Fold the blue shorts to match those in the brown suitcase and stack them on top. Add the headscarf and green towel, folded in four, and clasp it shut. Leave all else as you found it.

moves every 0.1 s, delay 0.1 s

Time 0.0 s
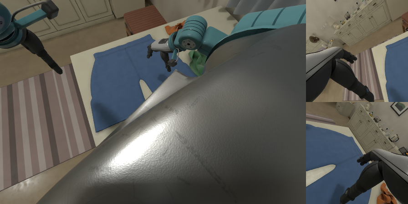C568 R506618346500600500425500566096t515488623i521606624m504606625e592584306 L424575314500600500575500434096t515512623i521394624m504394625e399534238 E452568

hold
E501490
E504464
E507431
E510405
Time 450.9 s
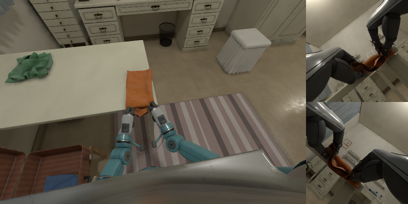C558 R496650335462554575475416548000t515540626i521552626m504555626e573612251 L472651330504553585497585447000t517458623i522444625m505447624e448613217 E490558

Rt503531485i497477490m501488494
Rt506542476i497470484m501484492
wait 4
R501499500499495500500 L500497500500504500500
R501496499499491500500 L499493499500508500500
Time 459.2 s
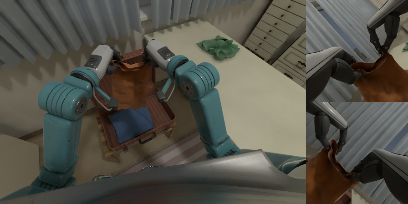C558 R494578343462574555459433562000t514541625i521550626m505552625e555610267 L469577338514574565484567427000t516458623i522445625m505447624e430609244 E490558

B508497558
B507497552
B507497546
B506497540
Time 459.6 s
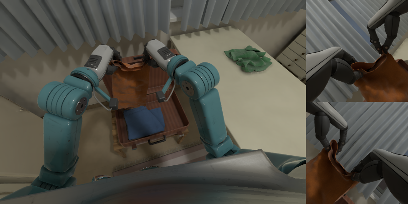C558 R494578343462574555459433562000t513541625i521550625m505552625e556610266 L469577338514574566484567428000t516458623i522445625m505447624e430609245 E490558

R500500500 B505497534
B504498527
B503499520
B502499514
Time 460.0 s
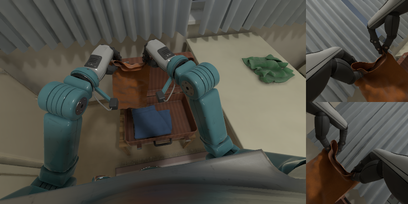C558 R494578343462574555459433562000t513541625i521550625m505552625e556610266 L469577338514574566484567427000t516458623i522445625m505447624e430609245 E490558

hold
hold
hold
hold
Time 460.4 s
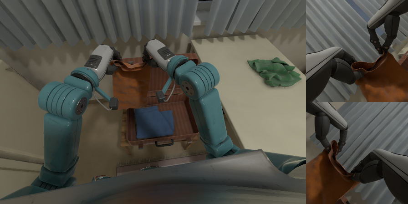C558 R494578343462574555459433562000t513541625i521550625m505552625e556610265 L469577338514574566484567427000t516458623i522445625m505447624e430609246 E490558

hold
hold
hold
R500503500 L500503500
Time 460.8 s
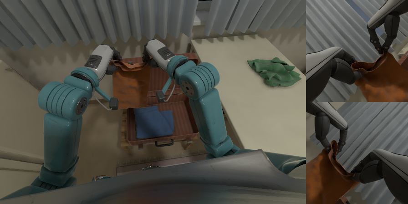C558 R494578343462574555459433562000t513541625i521550625m505552625e556610265 L469577338514574566484567427000t516458623i522445625m505447624e430609246 E490558

R500510501e500510501 L500510501e500510501
R500518501e499519502 L500518501e500519503
R500524501e499524501 L500524501e500524502
R499527500e501524498 L500527501e500524498
